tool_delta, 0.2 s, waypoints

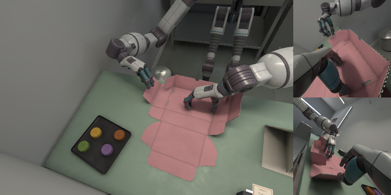R -88 687 555, 35 83 -44, 53 -56 -64, 25, tips 24 37 152, 30 83 155, 6 83 154. L 165 750 429, -5 99 -16, 95 -1 -32, 90, tips 22 -3 153, 30 -113 155, 6 -113 155. Base. Camera 1654, -11 82 56, 99 14 0

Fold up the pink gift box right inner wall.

R508520506499501501496t503504499i500500500 L501500509497500501502t500500500i501496499m500500500 B500500500
